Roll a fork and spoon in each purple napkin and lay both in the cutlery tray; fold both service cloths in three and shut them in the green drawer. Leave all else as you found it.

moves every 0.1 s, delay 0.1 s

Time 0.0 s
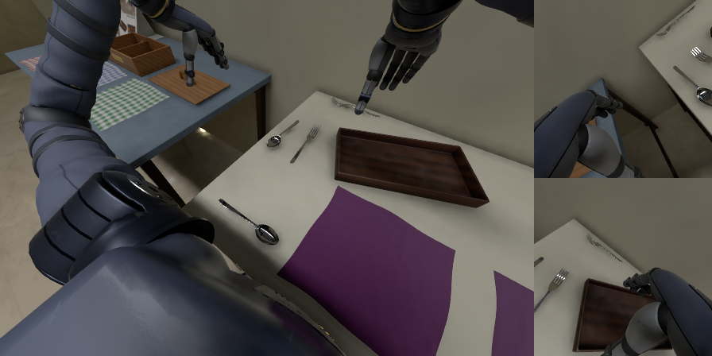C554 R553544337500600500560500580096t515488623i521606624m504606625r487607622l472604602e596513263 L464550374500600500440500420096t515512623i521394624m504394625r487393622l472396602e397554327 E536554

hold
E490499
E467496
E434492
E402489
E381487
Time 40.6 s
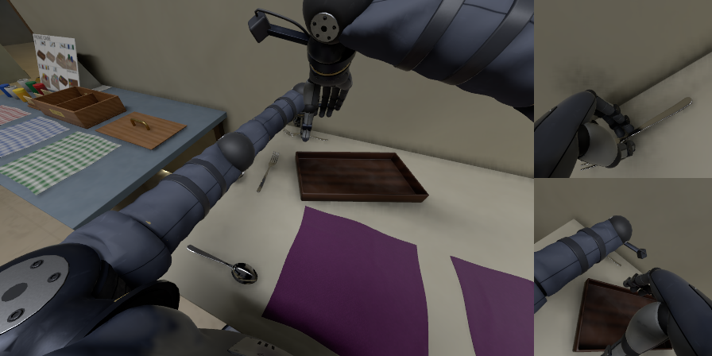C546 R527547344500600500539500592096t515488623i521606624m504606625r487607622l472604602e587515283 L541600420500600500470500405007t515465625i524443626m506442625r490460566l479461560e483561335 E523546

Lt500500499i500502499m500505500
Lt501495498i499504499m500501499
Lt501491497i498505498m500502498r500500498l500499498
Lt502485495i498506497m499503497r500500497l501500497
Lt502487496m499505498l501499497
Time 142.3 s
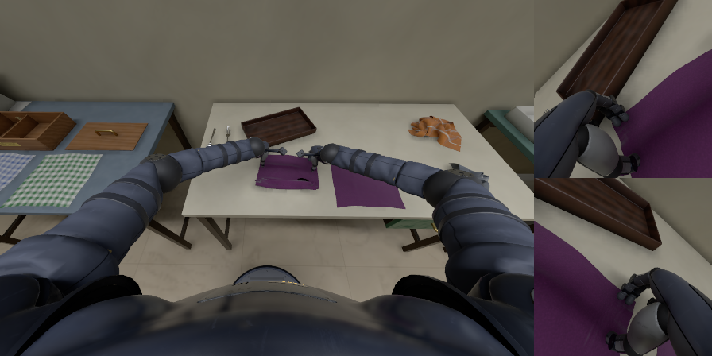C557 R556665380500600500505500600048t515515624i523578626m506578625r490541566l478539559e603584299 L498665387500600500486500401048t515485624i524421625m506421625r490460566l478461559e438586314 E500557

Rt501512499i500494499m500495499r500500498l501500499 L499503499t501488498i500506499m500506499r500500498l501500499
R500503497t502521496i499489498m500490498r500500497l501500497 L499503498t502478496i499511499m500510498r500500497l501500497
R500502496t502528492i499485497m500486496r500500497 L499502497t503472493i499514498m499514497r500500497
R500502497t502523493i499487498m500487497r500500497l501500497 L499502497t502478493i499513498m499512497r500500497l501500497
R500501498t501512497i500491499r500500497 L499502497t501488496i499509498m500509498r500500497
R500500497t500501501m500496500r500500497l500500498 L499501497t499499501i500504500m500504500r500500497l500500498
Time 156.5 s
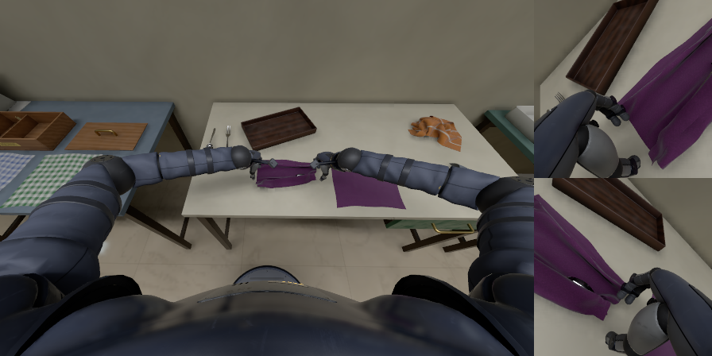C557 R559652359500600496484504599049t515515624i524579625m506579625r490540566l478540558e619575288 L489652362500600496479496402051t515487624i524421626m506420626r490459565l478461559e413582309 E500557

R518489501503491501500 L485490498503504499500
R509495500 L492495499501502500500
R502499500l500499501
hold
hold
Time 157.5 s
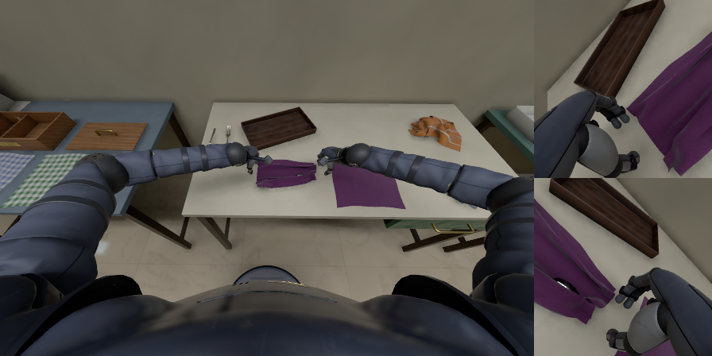C557 R562650364499600500481500598037t515519624i524571625m506571625r490540566l479539560e621572286 L487650366500600500478500402040t515481624i523425625m506425625r490459566l479461560e410580308 E500557

R490504512500506499500t500504500 L510503514500495500500t500497500i500504500
R490504512500506499500m500498500e487505512 L510503514501496500500i500501500m500501500
R491504512501506500500t501509498i499495499m500495498r500501498l500501498e487504512 L509504515501496500500t501488498i500504500m499505499r500500498l500500498
R491504513501506500500t500502500i500499500m500499500r500501500l500501500 L509504515500496500500t500497500i500501500m500501500r500501500l500500499
R491504511500505500500t500499500i500501500m500502500 L509503514500496500500t500490498i500506499m500505499r500500498l500500498
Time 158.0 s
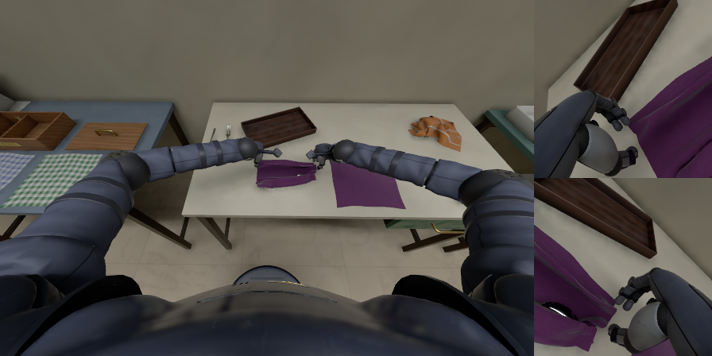C557 R557653371500600500493500600024t516527623i523567625m506566624r490540565l478539559e614576293 L493653375500600500487500401026t516473623i523431625m506431624r490460565l479461559e420582312 E500557

R494502506500503500500m500503501r500500501l501500501 L506502508t499505501i500499500m500498501r500500501l500500501
R498500502
hold
hold
hold
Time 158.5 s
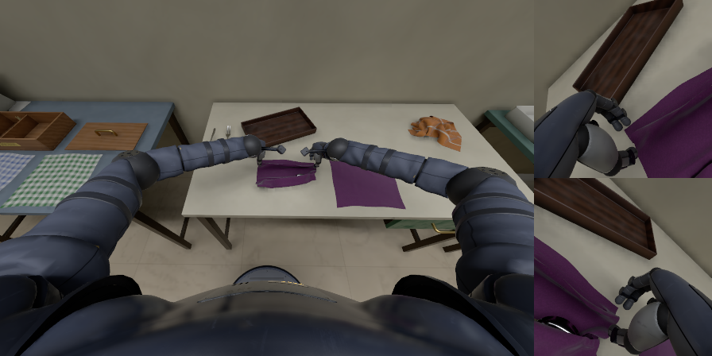C557 R555653374500600500496500600029t515524624i524569625m506569625r490541566l479540560e610578296 L495653378500600500489500401031t515476624i523430625m506430625r490460566l478461559e425583313 E500557

hold
R498503500500497500500t500499500i500501500m500501500 L510504501500502500500t500503500i500496500m500497500
R495507499500494500500 L519508502500504500500
R495509499500493500500m500501500 L518509502500504500500
R497509500500494500500 L513509501500504500500
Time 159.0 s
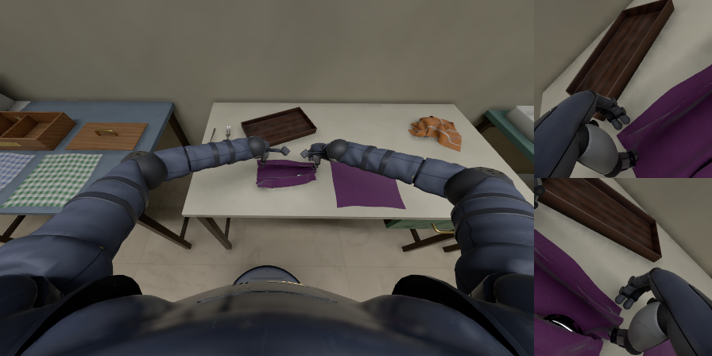C557 R553655374500600500490500600031t515524624i524570625m506570625r490541566l479540560e610578296 L500656378500600500485500401037t515479624i523427625m506427625r490460566l478461559e429584313 E500557

R498509500 L506509500
R498509500500499500500 L501510500
R499509500 L500510500e503502499
R500510500 L500510500e504502500
R500511499 L500509500
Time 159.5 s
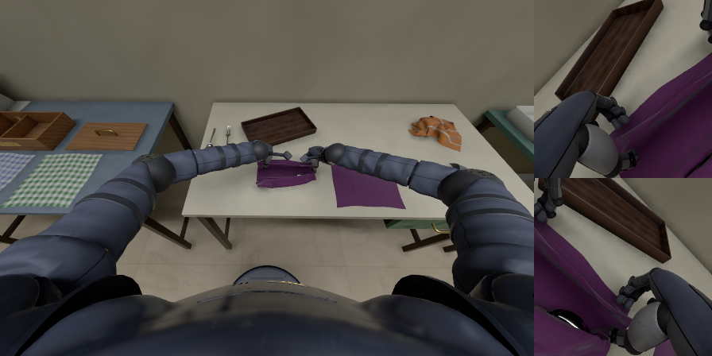C557 R553661374500600500486500599031t515524624i524570625m506570625r490541566l479540560e608580296 L503661378500600500483500402037t515479624i523426625m506427625r490460566l478461559e434586313 E500557

R500511499 L500509500
R500506500 L500506500
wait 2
Rt500499501
Rt500503501i500497500m500496500 Lt500495500i500503500m500504500
R500500501t500504500i500496500m500495500 Li500504500m500505500
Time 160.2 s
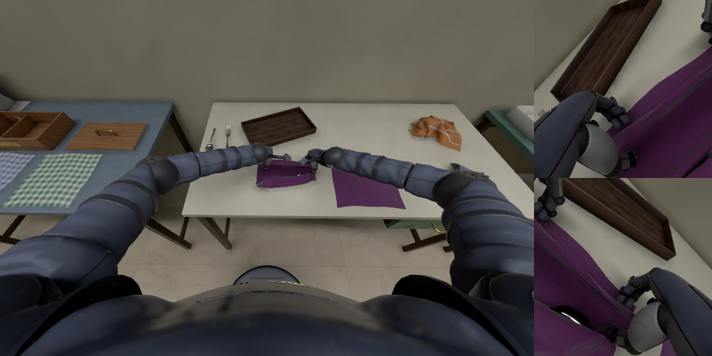C557 R553664374500600500486500599031t515523624i524570625m506570625r490541566l479540560e607582296 L502664379500600500483500402037t515479624i523426625m506427625r490460566l478461559e435587312 E500557

Rt500506500m500495500 L500500501t500495500m500505500
R500501501t500505500i500496500m500495500 Lt500496500i500504500m500505500
Rt500505500i500496500m500495500 L500499501t500496500m500505500
Rt500505500i500496500m500495500 Lt500496500i500504500m500505500
Rt500505500i500496500m500495500 Lt500496500i500503500m500505500
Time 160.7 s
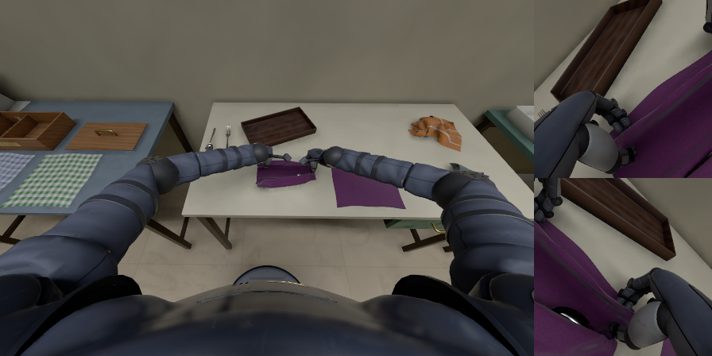C557 R553664374500600500486500599018t515530625i524564625m506562625r490541566l479540560e606582297 L502664379500600500483500401024t515472624i523432625m506435625r490460566l478461559e435587313 E500557

Rt500505500i500496500m500495500 Lt500496500i500504500m500505500
Rt500505500i500496500m500495500 Lt500496500i500504500m500505500
Rt500506500i500496500m500495500 Lt500496500m500505500
Rt500506500i500496500m500495500 Lt500496500i500504500m500505500
Rt500506499i500495500m500494499 Lt500496500i500504500m500505500
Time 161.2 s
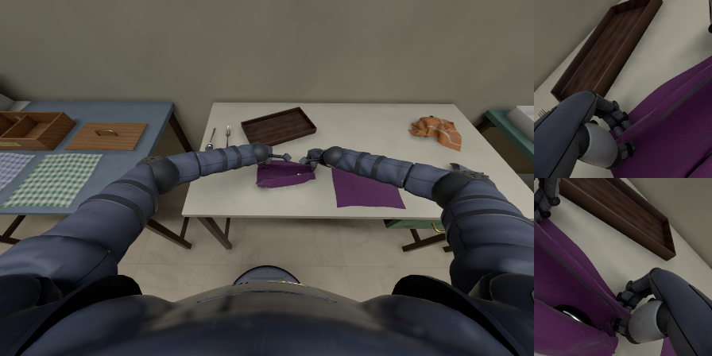C557 R553664374500600500486500599004t515536625i524558625m506555626r490541566l479540560e606582297 L502664379500600500483500401011t515466624i523438625m506442625r490460566l478461559e435587313 E500557

Rt500507499i500495500m500494499 Lt500496500i500504500m500505500
Rt499507499i500495500m500494499 Lt500496500i500504500m500506500
Rt499503499i500495499 Lt500495500i500504500m500506499
R500501500i500494499m499498499 Lt500494500i500504500m500506499
Rt500510497i499496499m499494497 Lt500493499i500504500
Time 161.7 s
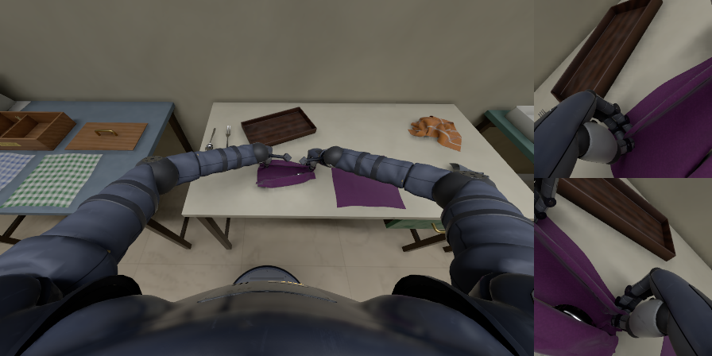C557 R553664375500600500486500599000t516539626i524552626m507551627r490541566l479540560e606582297 L502664379500600500483500401000t515462625i524444625m506449626r490460566l478461559e435587313 E500557

Rt501521493i497493497m498490495r500500497l500500498 Lt500496499i500505500
Rt503531486i496488494m498485491 L500501500t499497499i500506500m500503499
Rt504534485i496487494m498484491r500500497l500500497 Li500506499m499503498
Rm499484491r500500497 Lt500494498i499503499m499504498
Rt503534485r500500497l501501498 Lt501482494i498506497m499509495r500500499l500500499
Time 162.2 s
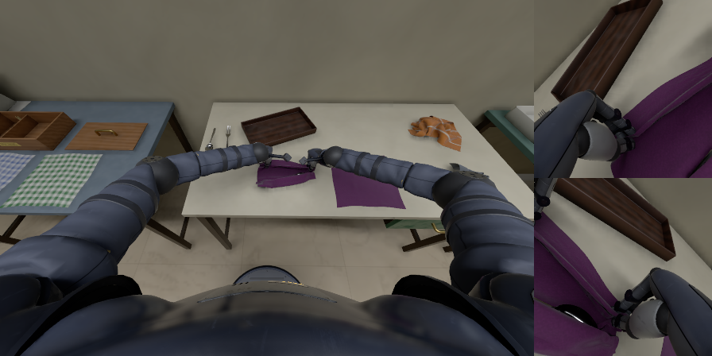C557 R552664375500600500486500599000t515539626i525548625m507550626r490540563l479540557e606582297 L502664379500600500483500401000t515463626i525449626m507450627r490460566l478461559e435587313 E500557

Rt503534485m497483490r500500497l501501498 Lt502472488i496511495m498514492r500500497l501500497
Rr500500497l500501498 Lt503466484i496514493m498517490
Rl500500498 Lr500500497l501499497
Rr500501497l500500498 Lt503467485i495514494r500500497
Rl500501498 Li494512495r500500497l500500498
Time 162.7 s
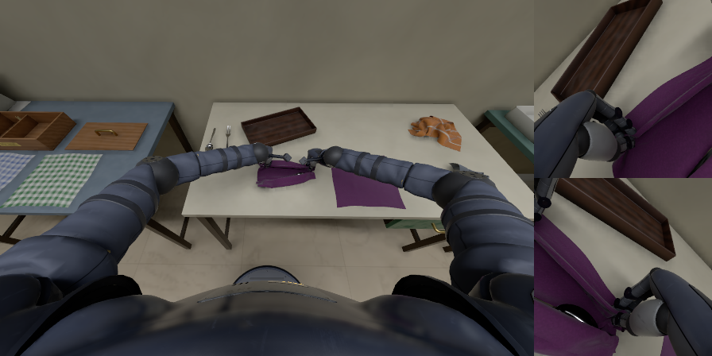C557 R552664375500600500486500599000t516540626i525550626m507551627r490540559l479541554e606582297 L502664379500600500483500401000t517461625i527450625m506452626r490460563l479460556e435587313 E500557

Rl500501498 Li494513494r500500497l500500498
Rr500501499 Lm499515491l500500498
R501498500 L500496500r500499497l500499498
R501494500r499501499 L499491499i497515493l500499498
R500491500r499501499 L499489498
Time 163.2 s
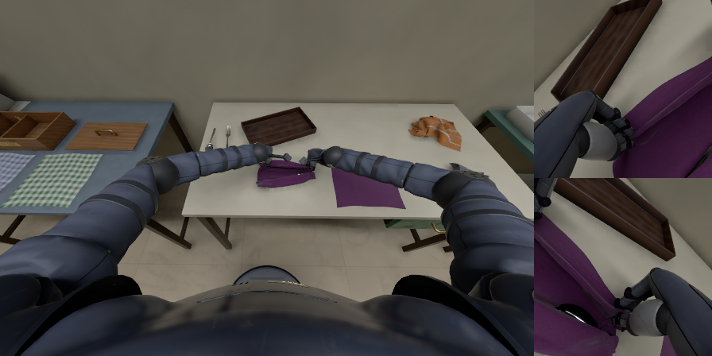C557 R552664374500600500486500599000t516541626i525550626m507551627r490542557l478542551e606582297 L502664379500600500483500402000t516460625i523448626m506452626r490460558l479460553e435587313 E500557

R500490499 L499490497r499499499l500499499
R500491497502500500500 L499490496502500500500i493513494l500499499
R501492496504500501500 L499491494504500499500r500499499
R501493495505500501500 L499492492505500499500r500499499
R500493494506500501500 L499492490506500499500i495515493r500498499
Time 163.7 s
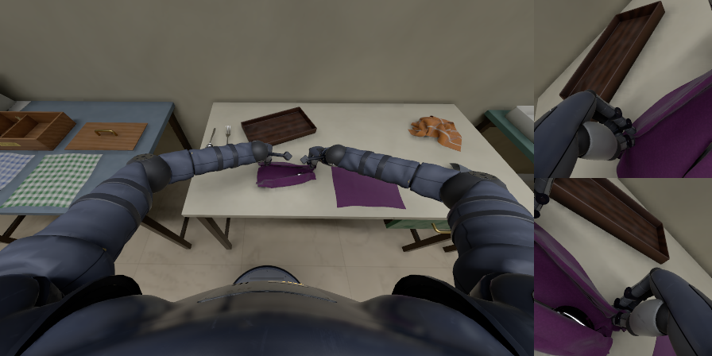C557 R553659373500600503486497599000t516541626i525550626m507551627r490543556l478542551e609581295 L502658377501600503483503402000t517459625i524448626m506452626r490458556l478458551e431586312 E500557

R501494492506500501500 L500492487506500499500e488500497
R501494491506500501500e509499491 L499492485505500499500
R501494491505500500500e509499491 L499492484505500499500i500517493
R501495490505500501500 L499494484505500499500
R501497493504500501500 L499496489504500500500
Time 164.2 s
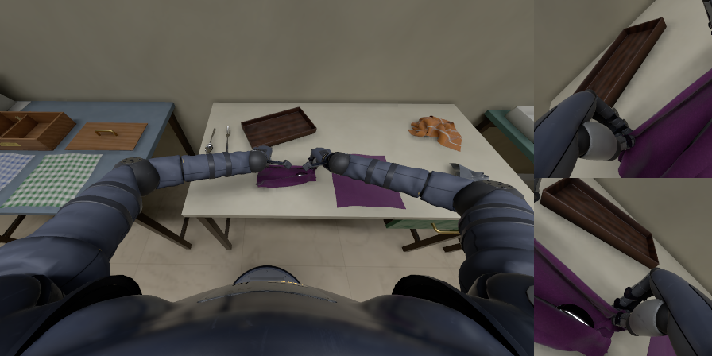C557 R552655370498599514486486598000t516541626i525550626m507551627r490543556l478542551e614581290 L502653370503599514483514402000t518460625i520446626m506452626r490457556l478458551e424586310 E500557

hold
L500501499m499509494
hold
hold
hold
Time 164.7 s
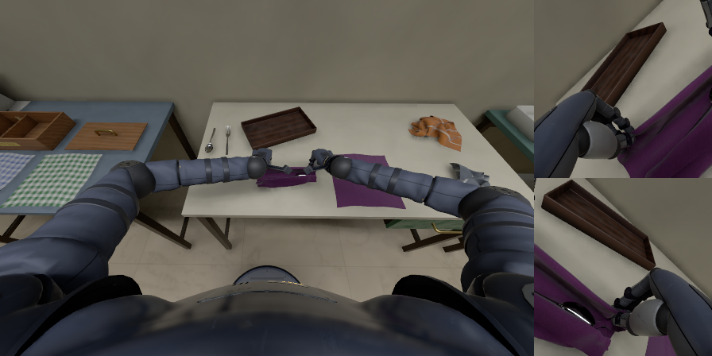C557 R553654368497598517486483598000t516541626i525550626m507550627r490543556l478542551e615582287 L502652367503598517483517403000t519457625i523445627m505466618r490457556l478458551e422587309 E500557

hold
hold
hold
hold
hold
